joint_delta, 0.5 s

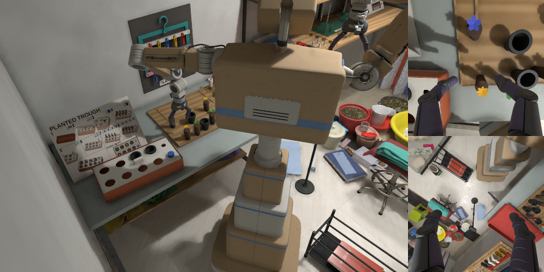R joints 153 33 -113 115 -83 52 74, 292 -251 527, 0 0 -100, 0 100 0, 126, tips 0 -74 146, 0 74 147. L joints 76 95 -123 124 -45 -31 -109, 159 500 126, 8 11 -99, 80 -60 0, 71, tips 0 44 146, 0 -44 146. Torso joints 660. Base. Camera -996 -69 1127, 70 27 -66, 31 -95 -5

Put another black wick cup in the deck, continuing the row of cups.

R501501501502500501502500 L521267568455383481626501t500500500i500500500 B500500500
